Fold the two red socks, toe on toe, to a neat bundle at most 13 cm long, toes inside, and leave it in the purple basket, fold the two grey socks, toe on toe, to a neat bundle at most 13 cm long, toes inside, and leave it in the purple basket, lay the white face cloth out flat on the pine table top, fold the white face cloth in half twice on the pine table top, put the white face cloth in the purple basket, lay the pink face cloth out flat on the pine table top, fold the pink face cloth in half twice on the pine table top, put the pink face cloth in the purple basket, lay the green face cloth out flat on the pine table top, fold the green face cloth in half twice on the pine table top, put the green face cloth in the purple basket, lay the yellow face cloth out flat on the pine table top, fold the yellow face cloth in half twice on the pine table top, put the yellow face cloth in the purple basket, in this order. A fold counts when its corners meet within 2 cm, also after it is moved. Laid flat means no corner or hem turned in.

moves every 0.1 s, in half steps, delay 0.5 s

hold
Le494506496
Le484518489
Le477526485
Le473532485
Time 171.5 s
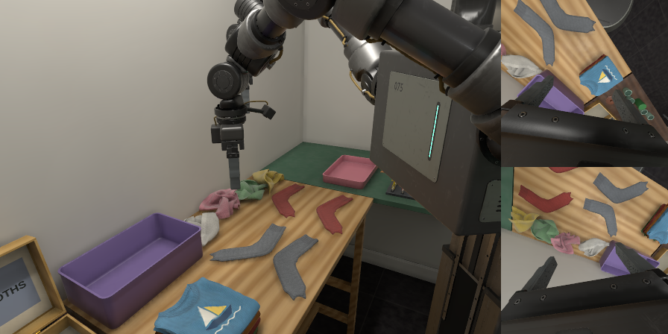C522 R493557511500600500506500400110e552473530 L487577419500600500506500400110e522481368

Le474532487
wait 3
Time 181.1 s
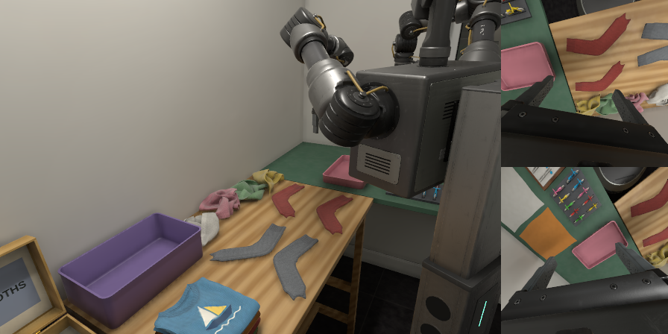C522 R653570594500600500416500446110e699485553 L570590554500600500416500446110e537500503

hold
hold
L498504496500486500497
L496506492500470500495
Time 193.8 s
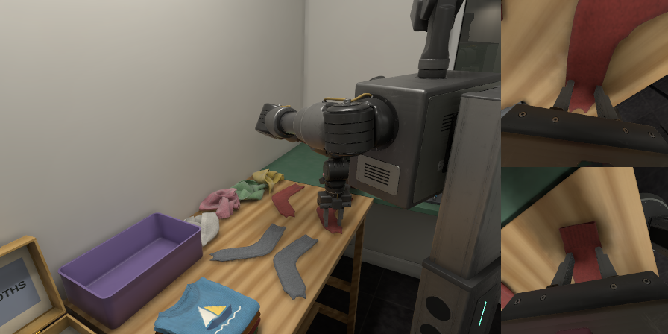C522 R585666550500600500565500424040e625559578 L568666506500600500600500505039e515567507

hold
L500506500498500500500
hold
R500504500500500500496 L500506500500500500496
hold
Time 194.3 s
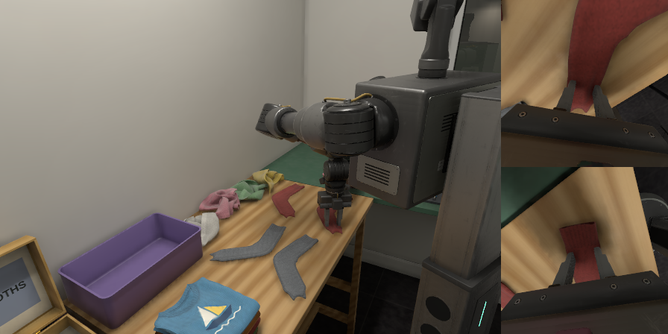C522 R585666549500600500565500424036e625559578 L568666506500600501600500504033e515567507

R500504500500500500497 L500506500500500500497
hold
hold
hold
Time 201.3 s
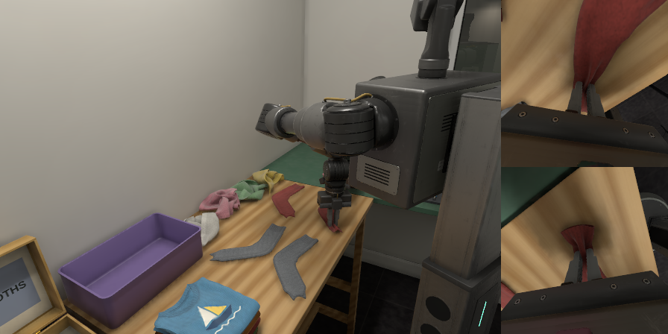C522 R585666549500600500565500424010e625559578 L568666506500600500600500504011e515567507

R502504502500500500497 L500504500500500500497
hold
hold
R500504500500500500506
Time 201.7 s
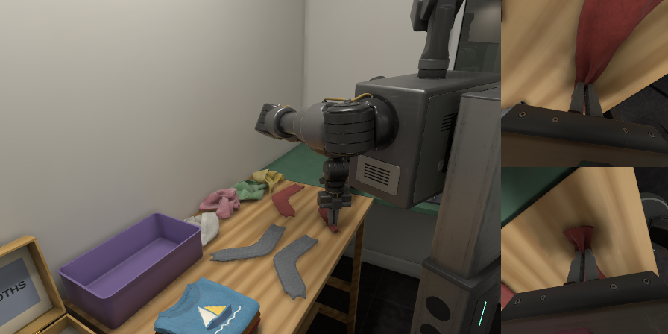C522 R585666549500600500565500424006e625559578 L568666506500600500600500504006e515567506

R500504500500500500506
L500504500498498500506
hold
L500504500500500500500
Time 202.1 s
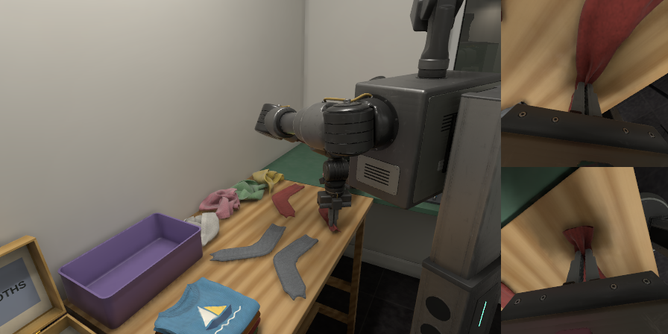C522 R585666549500600500565500424006e625559578 L568666506500600501600500504003e515567506

hold
hold
hold
hold
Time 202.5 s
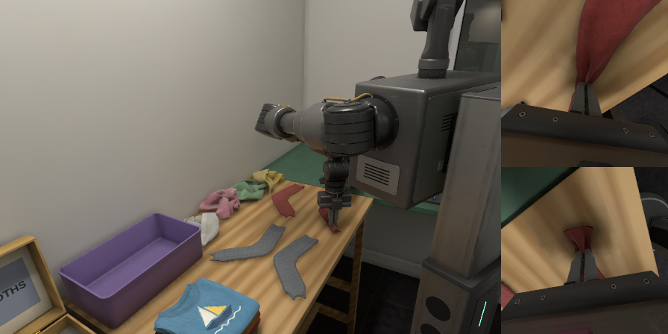C522 R585666549500600500565500424004e625559578 L568666506500600500600500504003e515567506

R496492504 L496492502
R492478508 L492480506
R488462510 L488464510
R486454509 L486454509
R484450509 L484450511
R486450511 L486450511
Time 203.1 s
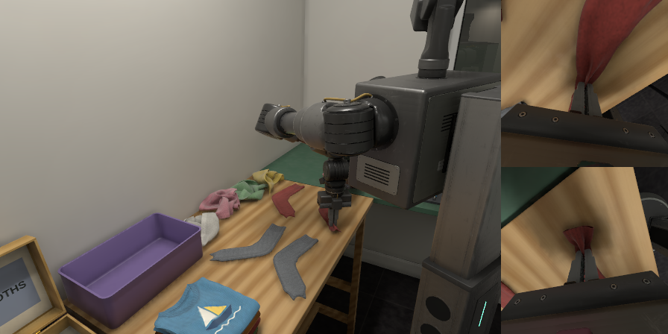C522 R585666549500600500565500424004e625559578 L568666506500600500600500504003e515567507

R488456512 L488458510
R490466508 L490466508
R494480504 L494480504
hold
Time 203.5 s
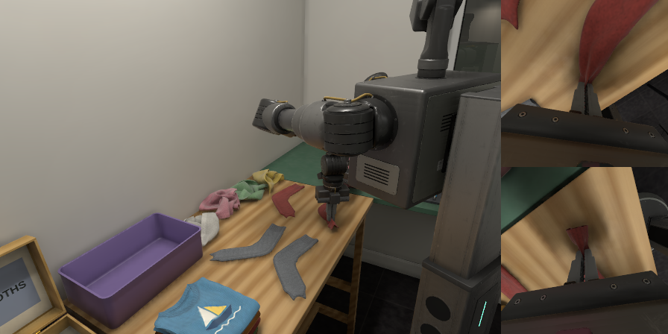C522 R583660551500600500565500424004e625555578 L566660508500600500600500504003e513562506

hold
hold
hold
hold
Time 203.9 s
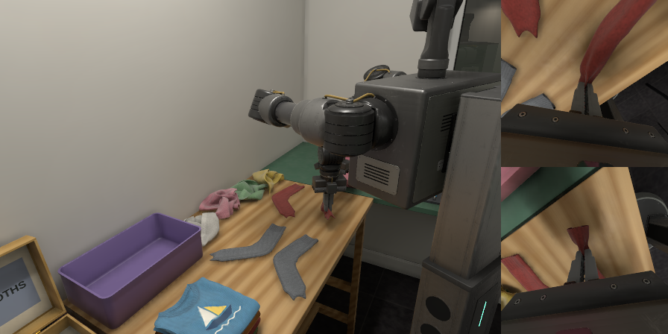C522 R581651553500600500565500424004e625548578 L563652510500600500600500504003e510554506

hold
hold
hold
hold
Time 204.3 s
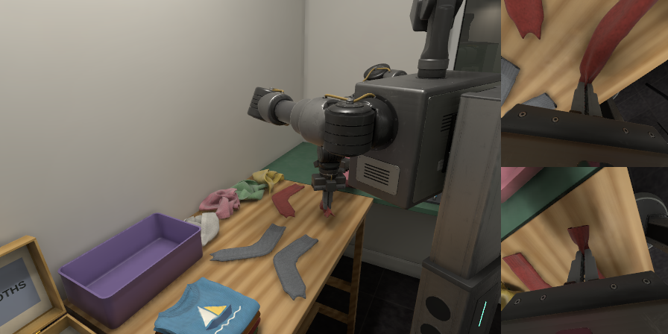C522 R580650553500600500565500424004e625547578 L563651510500600500600500504003e510553506

hold
R484500511500498500500e486494493 L486500511500498500500
R467500523500496500500 L471500523500496500500
R449500536500494500500 L457500534500494500500
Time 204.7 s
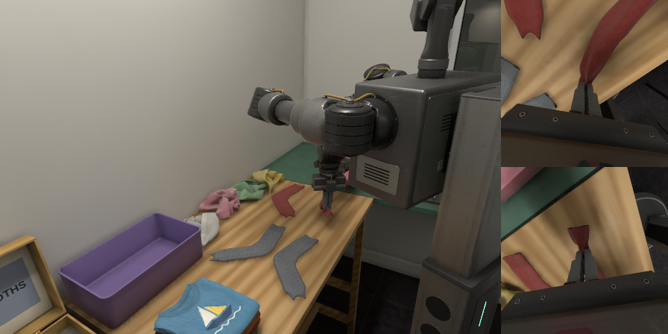C522 R580650553500600500565500424004e625547578 L563651510500600500600500504003e510553506

R440502544500494500500 L449500538500494500500
R432500550500494500500 L442500546500492500500
R426500553500494500500 L438500550
R422500555500494500500 L434500552502494500500e469488481
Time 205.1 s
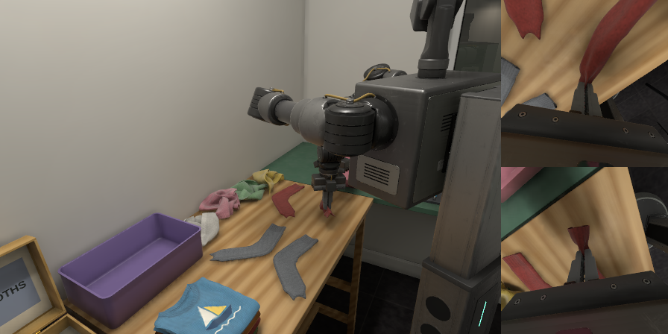C522 R580650554500600500565500424004e624547578 L563651511500600500600500505003e509553505

R422500555502494500500 L432500552502494500500e475486483
R426500553502494502500 L436500550500494500500
R430500550502494502500 L440500548500494500500
R440500546502494500500 L448498542500494500500
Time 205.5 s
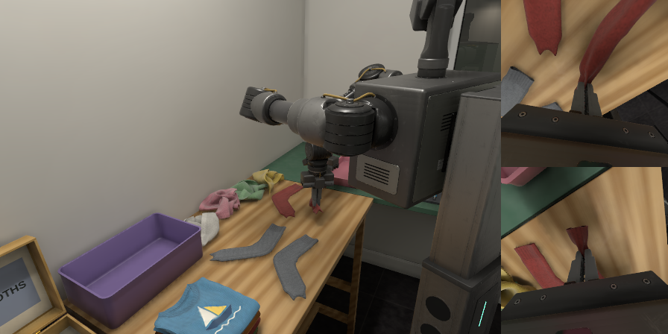C522 R568651562500600500568500427004e618547575 L553651518500600500600500509003e502552502

R449500536502494500500 L457500534500494500500
R465508525 L471508521
R480518513 L482518511502498502500
R490528508 L492530508
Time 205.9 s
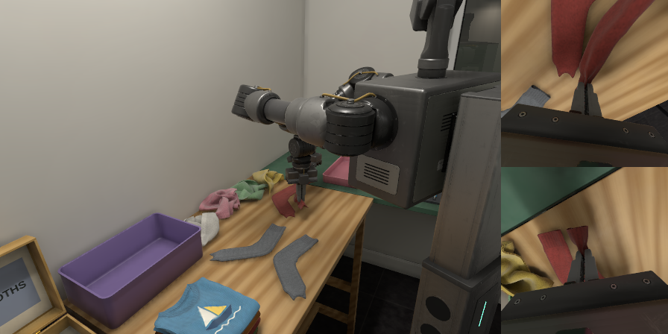C522 R553651573500600500571499430004e606550568 L540651528500600500599500513003e497550498

R492534506e485544479 L494534506
R492538506e483552475 L492538506
R492538504 L492538504
R494534504500500500500 L494532504
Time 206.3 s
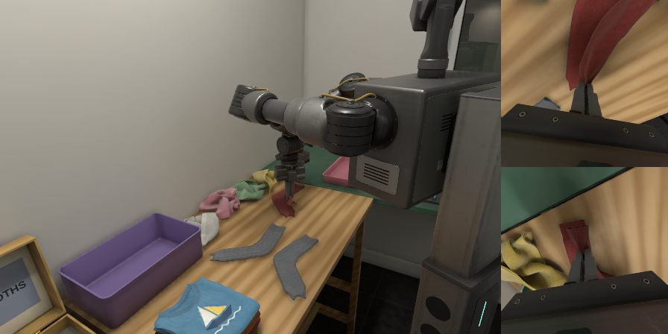C522 R543651580501600500574500432004e596554560 L531651535501600500599499516003e495550497

R496526504 L496524504
L498514502
L500506500
R500500500
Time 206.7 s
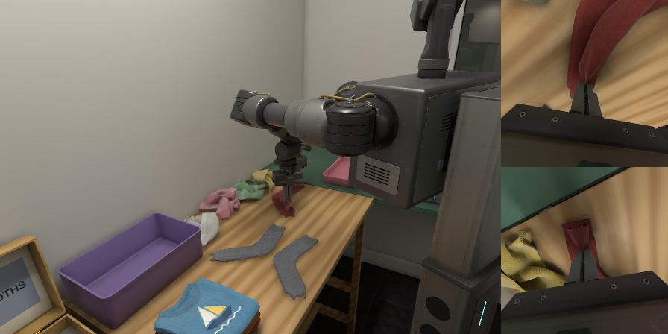C522 R541656581500600500574500432004e592562555 L530657536500600500599500517003e496555498

hold
hold
R500504500 L500504500
R500510500 L500508500
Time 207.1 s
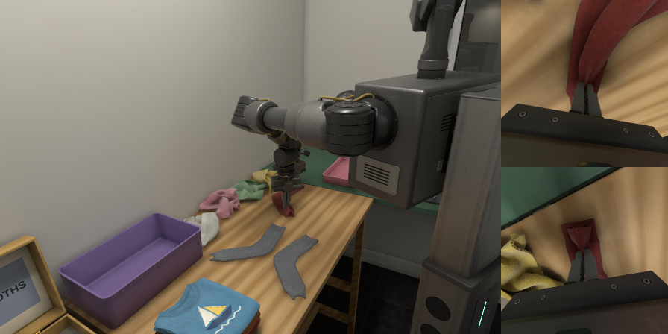C522 R540663582500600500574500432004e589568551 L529663537500600500599500517003e497559498

R500514500 L500512500
R500512500500500500538 L500512500500500500539
hold
L502504500
hold
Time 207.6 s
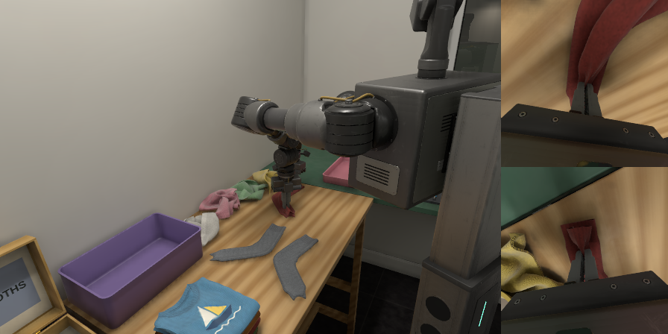C522 R540663582500600500574500432004e589568551 L529663537500600500599500517003e497559498

hold
hold
hold
R500500500
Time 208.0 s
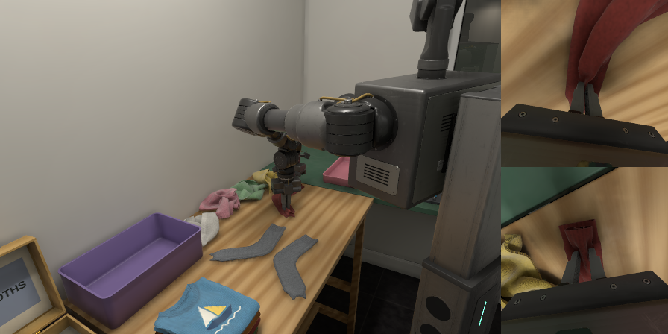C522 R540665582500600500574500432025e589570550 L528665537500600500599500517012e497561498

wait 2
R500486500 L500486500
R500472500 L500470500
R500458500 L500458500
R500454498500498500503 L500454498500498500500
R504454498500494500503 L500458496500486500500
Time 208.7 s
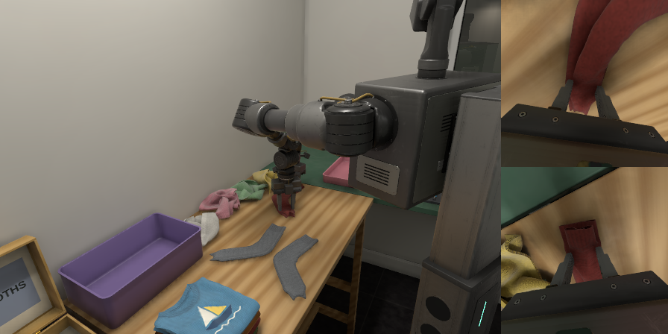C522 R540665582500600500574500432042e589571550 L529665537500600500599500517042e497561498

R508460500500488500504 L500466496498472498504
R514462501500484500500 L502472494498464498500
R518464501498484500500 L502472492500462500506
R520462499498484500500 L502472490500462500500
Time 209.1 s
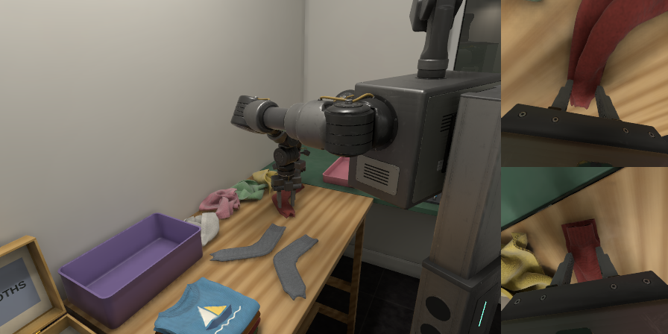C522 R540661582500600500574500432042e590566552 L529661537500600501599500517042e496557498

R520462497500484500504 L502472490500462500500
R522462499500484500500 L502472488500462500500
R522462499500484500500 L504474488500462500504
R524464499500484500500 L504474488500462500500
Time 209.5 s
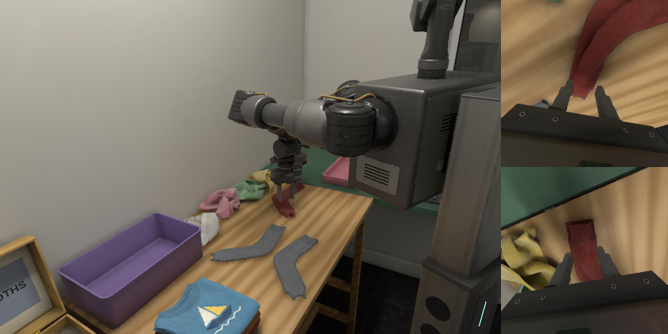C522 R542653582500600500578500437046e593558557 L529654537501600500595499532043e494554496

R526464499500482500504 L502476488500464500500
R526466499498484500500 L502476488498464500500e494480496
R524468497498484500500 L502478488498462500504e498474498
R524470499500484500500 L504480488500462500500e500478498
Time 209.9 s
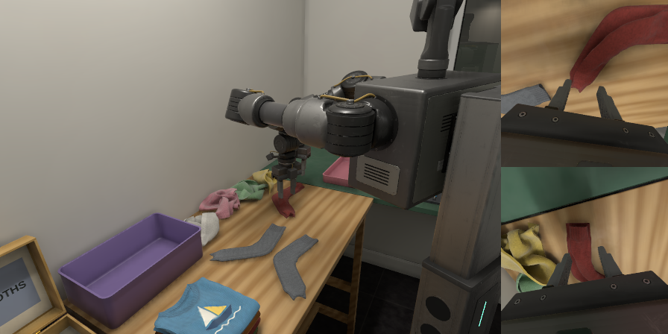C522 R545645582500600500584500446050e599551563 L529648535500600500584500555048e492552495

R522472499500484500504 L504480490500464500500e496484496
R520474499500484500500 L502482490500464500500e500480498
R518476499500484498500 L500484492500462500504e500474498
R514478501500484500500 L500486492500462500500e500478498
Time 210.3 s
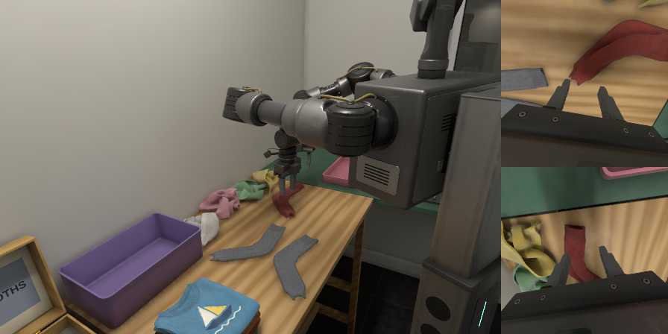C522 R550638582500600500590500456054e605544567 L530643532500600500567499574052e490549493

R512484498500484500500 L502488492500466500500
L502492496500478500500
R504496500500496500503 L500496498500490500500
L500500500
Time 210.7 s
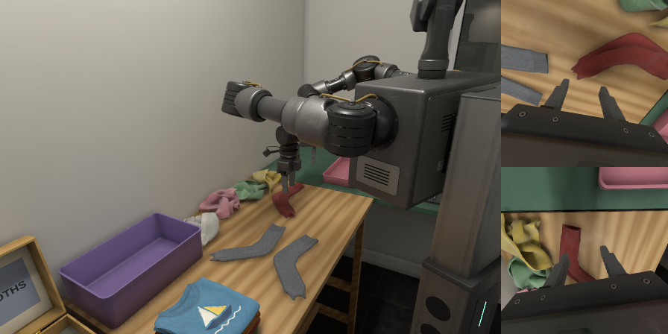C522 R555633581500600500594500467058e610538570 L530639530500600500546500589056e490545493

hold
hold
hold
hold
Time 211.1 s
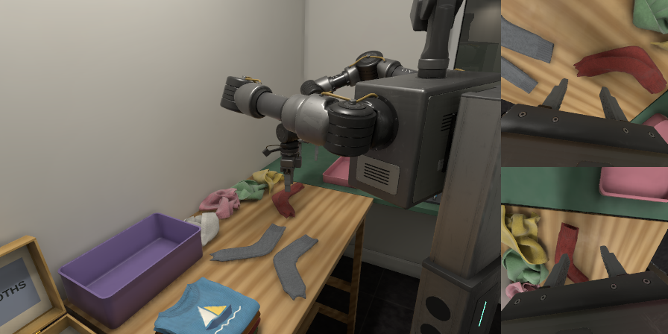C522 R557629581500600500597500476058e613535571 L531637529500600501525499597060e489542492

L500514500502490500497
L500530498504478498496
L498546498504470498497
L498554498504470500496
L500560498506470500497
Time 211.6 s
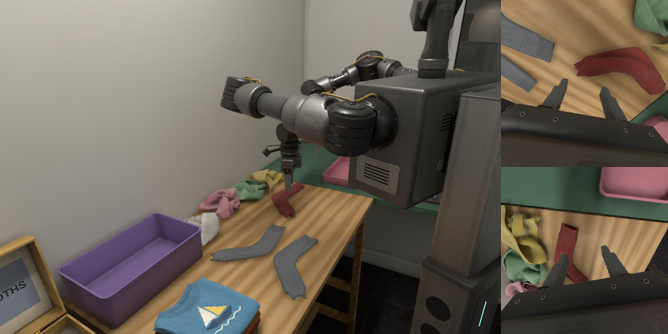C522 R557629581500600500597500476061e613535571 L531637529500600500524500597060e489543492

L500562498506472500496
L500560498506472500500
L500556498504472500500
L500546498504482500500
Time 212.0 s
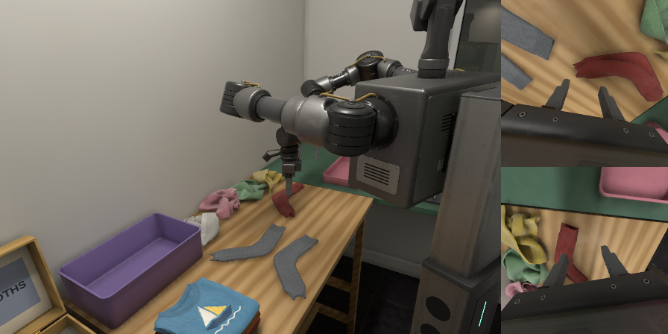C522 R557629581500600500597500476061e613535571 L531642529500600502512498599054e488547492

L500538500502492500500
L500532500e506518502
L502532500
L500526500
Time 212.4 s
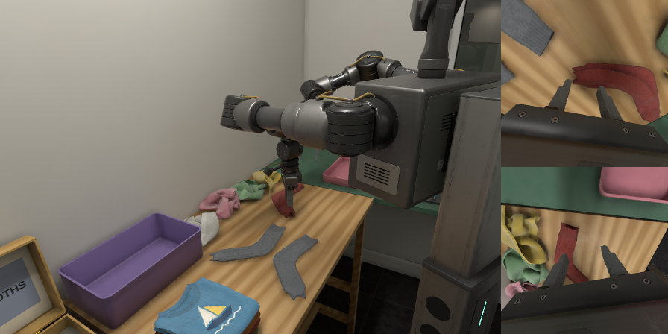C522 R557629581500600500597500476061e613535571 L530654529499600506493494600048e488557491

L500522500
hold
L500506498
hold
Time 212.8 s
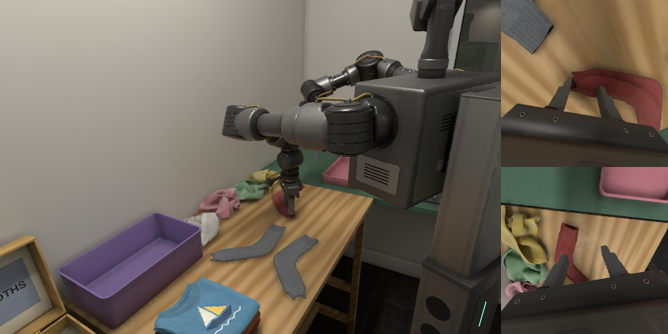C522 R557629581500600500597500476061e613535571 L530662528499600507484493598048e489564491

hold
L500506500500500500496
L500506502
L498506504
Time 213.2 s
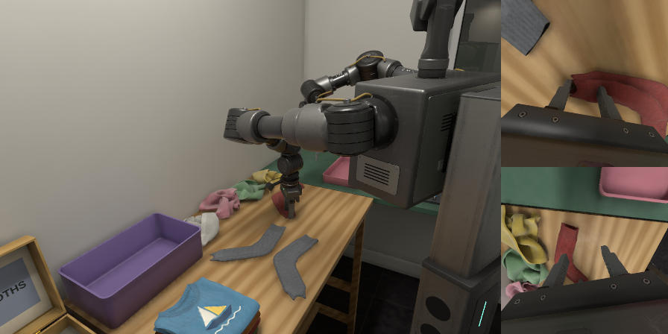C522 R557629581500600500597500476061e613535571 L530666529499600507484493599048e490566491

L498506506500500498496
L498506508
L498504508500500500496
L500504508
L500504508502500500496
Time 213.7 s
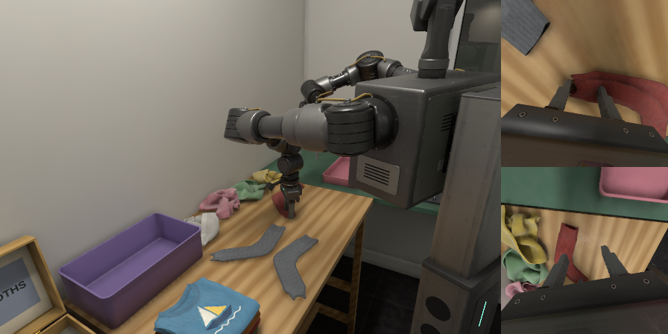C522 R557629581500600500597500476061e613535571 L530666529498600507484493599045e490566492

L500504508
L498504508500500498496
L498504508
L498504508500500500496
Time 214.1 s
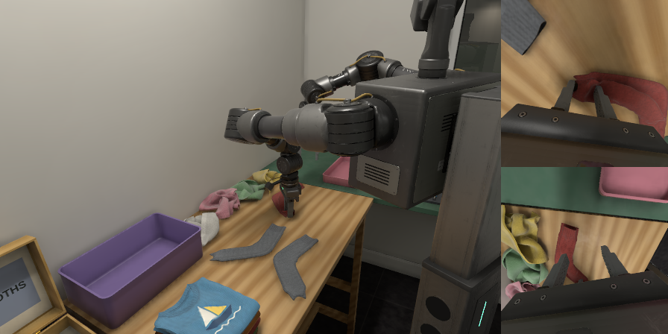C522 R557629581500600500597500476061e613535571 L530666530499600507484493599037e490566492

L500504508
L500504506500500500496
L500504506
L500504504500502500496
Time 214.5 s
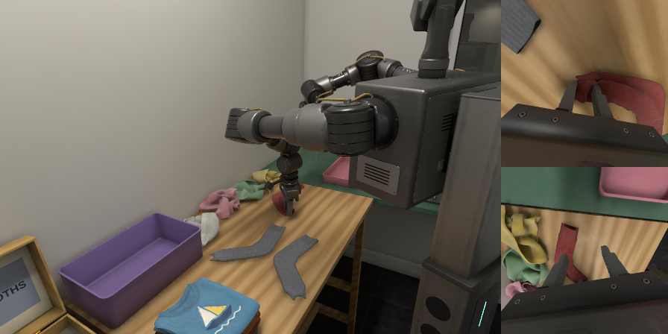C522 R557629581500600500597500476061e613535571 L530666531499600507484493598029e491566492

hold
L500504502498500500496
hold
L500504500498500500496
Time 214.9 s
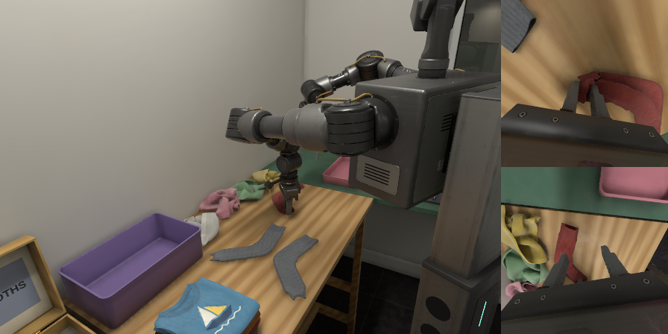C522 R557629581500600500597500476061e613535571 L530666533499600507484492598021e491566493

hold
L498504498500500500497
hold
hold
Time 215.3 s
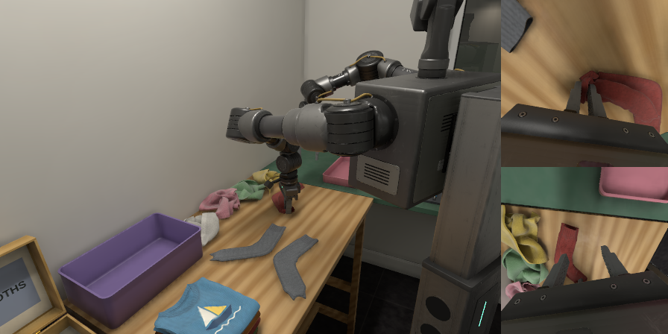C522 R557629581500600500597500476061e613535571 L530666533499600508484492598013e492566493

hold
L500498498496500498497
L500492500494502498500
L500484502492502500500
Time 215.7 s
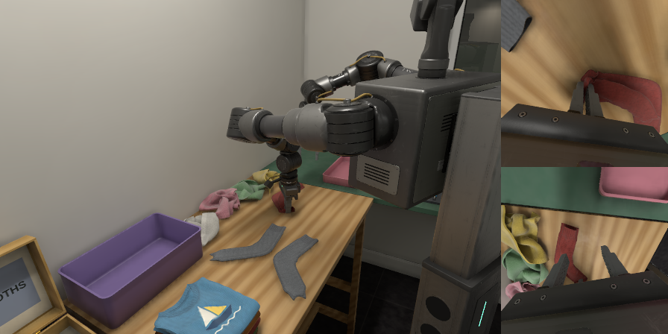C522 R557629581500600500597500476061e613535571 L530666534499600507484493598006e492566493

L498478504492502500500
L500474504492502500500
L500474506492502498506
L500472512492504498500
